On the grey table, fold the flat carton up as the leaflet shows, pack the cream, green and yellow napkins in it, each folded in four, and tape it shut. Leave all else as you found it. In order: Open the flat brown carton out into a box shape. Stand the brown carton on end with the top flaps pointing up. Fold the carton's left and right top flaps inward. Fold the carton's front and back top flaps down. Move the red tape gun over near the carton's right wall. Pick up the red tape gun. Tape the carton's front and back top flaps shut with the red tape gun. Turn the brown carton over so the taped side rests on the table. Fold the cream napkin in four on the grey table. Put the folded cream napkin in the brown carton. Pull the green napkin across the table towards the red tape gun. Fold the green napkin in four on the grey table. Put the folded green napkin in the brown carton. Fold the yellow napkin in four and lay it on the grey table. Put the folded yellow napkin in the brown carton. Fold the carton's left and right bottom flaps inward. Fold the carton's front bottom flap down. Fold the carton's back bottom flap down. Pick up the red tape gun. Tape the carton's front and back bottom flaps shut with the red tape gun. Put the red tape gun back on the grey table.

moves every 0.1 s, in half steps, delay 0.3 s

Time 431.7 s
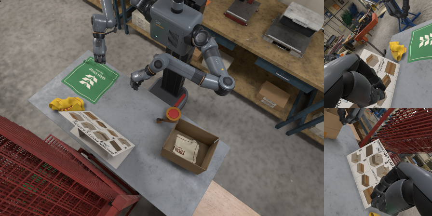C565 R425737437490599486505487401000t516542623i524553625m506551625r487551621e423679556 L479736397490599486598512514000t516458623i524447625m506449625r487449621e597705387

R506502495 L508500496
Lt500497498
R500500500
Lt500497499
R498500503t500502499i500498500 L497500501t500498500i500501500
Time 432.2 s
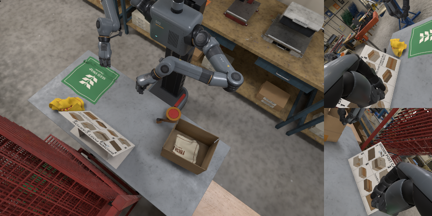C565 R430737433490598486505486401000t516542623i524553625m506551625r487551621e423675552 L484736394490599486598512514000t516458623i524447625m506449625r487449621e602703389

R485502514501502498500t500492501i501508502m500509502r499510502 L485504511501500498500t500507502i501492502m500491502r499490502
R469504527505506496500t500474502i502523503m500526503r498526502 L470508526505500496500t500526502i502478502m500475503r498474502
R452512542506508495500t500468501i503532500m500535500r497535500 L454512541508500496500t499536500i503464500m500467500r497465500
R442518552507508493500t500469499i503529498m500526498e511540544 L443518551508500496500t500532499i503472499m500476499
R439524557508508491500m500514498e514538543 L440526556507500493500t500518498i502482498m500486498
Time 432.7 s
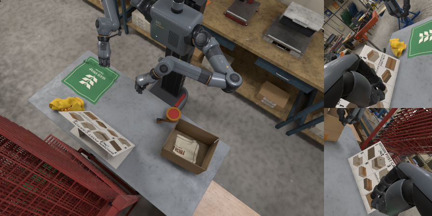C565 R427738436491599488502488401011t516534624i525561627m506561627r486562623e423679555 L482737396492599488598510515010t516466625i525439627m506440626r486438623e598705387

R441528557510508492500m500507499r499506499e514534536 L441530557507500493500i501494499m500491499r499494499
R442530552509508494500e513536531 L443532555509500494500i500498499
R445534552508508496500t501499500e513532526 L445534555508500496500t501501500
R446534550508508496500t501500500 L445536555508500496500t501500501
R445536552506508495500i500499500 L446536553505498496500t501499500
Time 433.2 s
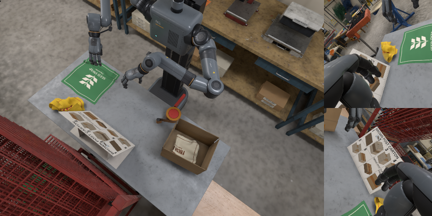C565 R413744450497600495495494400069t516504623i528590625m506588625r484589622e425687565 L467743410497600495599504515069t516497623i528410625m506412625r484411622e579712383

R448538551504510498500 L446538553503496499500
R449542550502510501500 L448542554502496501500
R452544549502508501500e515516517 L451546554500496500500
R453546548500508500500e513512514 L451548554500496500500
R455548544500508500500e511510512 L452550552501496503500
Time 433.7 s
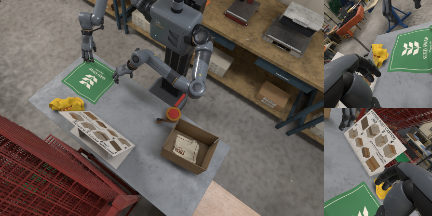C565 R397755465500600500486500401070t517503623i527590625m506590625r484590621e430697573 L451755425501600500598499517069t517496623i528410625m506410625r484410621e555721386

R455552544500508500500e507510507 L453550550501494503500
R455552544500508500500e505508506 L455552551500494500500
R455554544500510500500e502504501 L456552550500496500500
R457554541502510501500e500506500 L457554548499496502500e451522539
R460556540502508501500e498510499 L460558548499494502500e456520543
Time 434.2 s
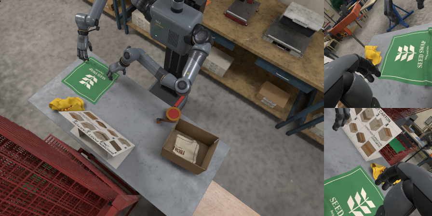C565 R384769478501600500479500402070t517503623i527590625m506590625r484590621e433700576 L438769439501600500597499522070t517496623i528410625m506410625r484410621e538728395

R463558540499510502500e497508498 L461558546502494501500
R464562541499510502500e495508497 L464562545502492501500
R467564541500508500500 L468564543499488502500
R468566539500506500500 L472568541499482502500
R473570540500506500500 L474570541500478500500e468522561
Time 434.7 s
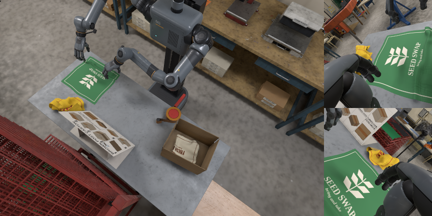C565 R373785489500600499470500405070t517503623i527590625m506590625r484590621e432702575 L427784452501600500596499528070t517496623i528410625m506410625r484410621e526735407

R477568537502506501500 L476568539500476500500e461502556
R482560529501506503500 L483560532499478502500e465492547
R490548522499506502500 L491548520499482502500e475492536
R497536515500504500500 L498536511502486501500e486500527
R502524508 L501524506502490501500
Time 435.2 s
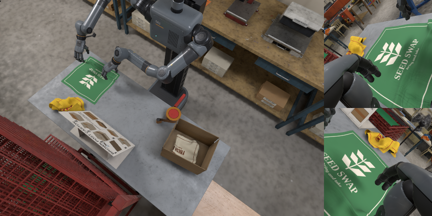C565 R366803499500600500465500406070t517503623i527590625m506590625r484590621e431711573 L420803462501600500589500546070t517496623i528410625m506410625r484410621e516738422

R502510501 L501512503500494500500
hold
R500500500
hold
R500502500500502500500 L501502498
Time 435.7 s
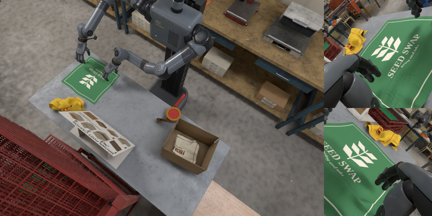C565 R366808501500600500463500407070t517503623i527590625m506590625r484590621e432715573 L419808464500600500585500553070t517496623i528410625m506410625r484410621e514739427

R498518499 L498518499
R496534499 L498534499
R496544499 L496542502
R496542502 L496540499
R499526502 L497526501
hold
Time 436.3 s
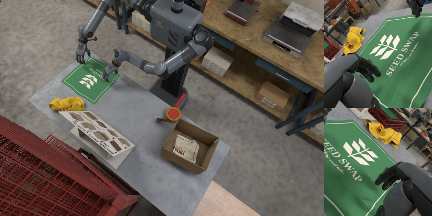C565 R365812501501600500463500407070t517503623i527590625m506590625r484590621e432719572 L419812464501600500585500553070t517496623i528410625m506410625r484410621e514740429

R501498498
hold
hold
hold
R500502500
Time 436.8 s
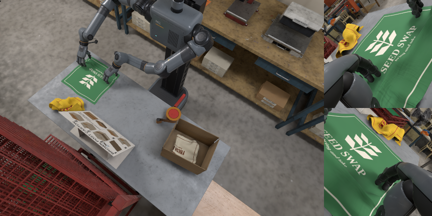C565 R365818501501600500463500407070t517503623i527590625m506590625r484590621e432724570 L418818464500600500585500553070t517496623i528410625m506410625r484410621e514742432

R500504500 L501504498
R502506501 L501506498
R502506501 L500508500
R500506500
R500506500
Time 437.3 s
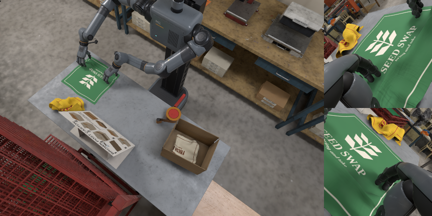C565 R365819501500600499463500407070t517503623i527590625m506590624r484590621e432724570 L418818464500600500585500553069t517496623i528410625m506410625r484410621e514742432

hold
Lm500499500
Rt500501500 Lm500499501
Rt500506500i500495500m500495500r500496500 Lt500494500i500505500m500505500r500504500
R500508500
Rt500506500i500495500r500496500 L500508500t500494500i500505500r500504500
Rt500506500i500495500m500495500r500496500 Lt500495500i499505500m500505500r500504500
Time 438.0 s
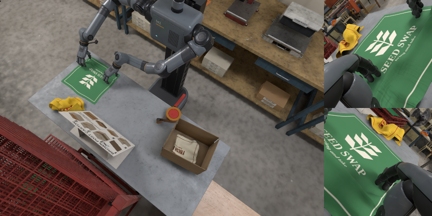C565 R365819501500600499462499407069t517504623i527588625m506589624r484589621e432725570 L418818464500600499585501553068t517495623i527411625m506411624r484411621e514742433

Rt500506500i500495500m500495500r500495500 Lt500495500i499506500m500505500r500505500
Rt500506500i500495500m500495500 Lt500495500
Rt500506501i500495500m500495501r500495500 Lt500495500i499506500m500505500r500505500
R502506501500500500500t500506501i500495500m500496501r500495500 Lr500505500
Ri500495500m500495500r500495500 Lt500496500i499505500m500504500r500505500
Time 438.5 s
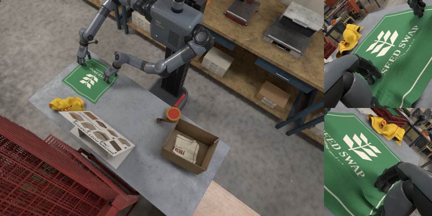C565 R365819501500600500463500407057t516509623i527581625m506582624r484582621e432725570 L418818464499600500585501553055t517489623i527416624m506418624r484418621e514742433

Rt501504500i500495500m500495500r500494500 Lt500496500i500505500m500504500r500505500
Ri500495500m500495500r501494500 Lt500496500m500504500r501506500
Rt501505500i500495500m500495500r501494499 Lt500496500i500505500m500504500r501506500
Ri500495500m500495500r501494499 Lt500496500m500504500r501506500
Rt500506500i500495500m500495500r500494500 Lt500496500i500505500m500504500r501506500
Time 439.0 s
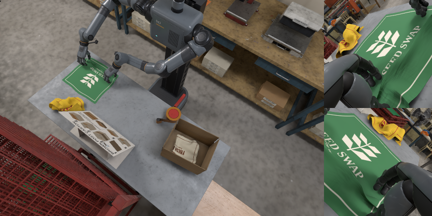C565 R365818501500600500463500407046t516512624i526573625m506576625r485574621e432724570 L418818464499600500585501553046t516484623i527419624m506424624r485425621e514742433

Ri499495500m500495500 Lt501496500m500504500r501506500
Rt501507500i499495500m500495500r500496500 Lt501496500i500505500m500504500r501506499
Rt501507500i499494500m500495500r500495500 Lt501496500m500504500r501506499
Rt501507500i499494500m500495500r500495500 L501508498t500496500i500505500m500504500r501506500
Rt501508500i499494500m500495500r500495500 Lt500496500m500504500
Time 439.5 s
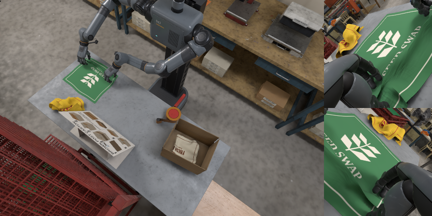C565 R365818501500600500463500407037t516515624i525566625m506569625r486567621e432724570 L418818464500600500585501553038t516481623i526422625m506430624r486434621e514742433

Rt500508500i499494500m500495500r500495500 Lt500496500i500505500m500504500r500505500
Rt500508500i499494500m500495500r500495500 Lt500495500i500505500m500504500r501506500
Rt500509500i499494500m500495500r500495500 Lt500495500m500504500
R498508499t501509500i499493500m500495500r500495500 Lt500495500i500505500m500504500r500505500
Rt501510499i499493499m500495500r500495500 Lt500495500i500505500m500504500r501506500
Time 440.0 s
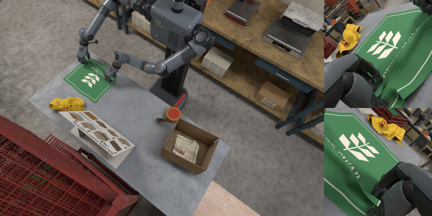C565 R365818501500600500463500407020t516522624i524557625m506561625r486558621e432724570 L418818464500600500585500553028t517476624i526427625m506436624r487443621e514742433

R500506500t500510499m500494500r500494500 Lt500495500m500504500r501506500
Rt500509499m500494500r501494500 Lt500494500i500505500m500504500
Rt500507500m500494500 Lt501494500i500505500m500505500
R498508499t500507500m500495500 L501508498t501493500i500505500m500505500
R500508500t501507498i500497499m500497499 Lt501493500i499505500m500505500
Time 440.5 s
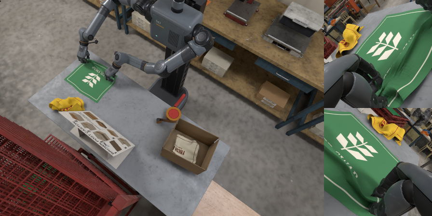C565 R365818501500600500463500407001t516533624i524549625m506552625r487550621e432724570 L418818464500600500585500553017t516471624i525432625m506442624r487451621e514742433

Rt502518494i499491496m500494497 L501508498t500493500i499506500m500506500
Rt504528489i499485493m500491495 Lt500493500i499506500m500506500
Rt504531487i499484492m500490495 Lt500492499i499507499m500506499
L501508498t500497499i499508499m500502499
Li499507500
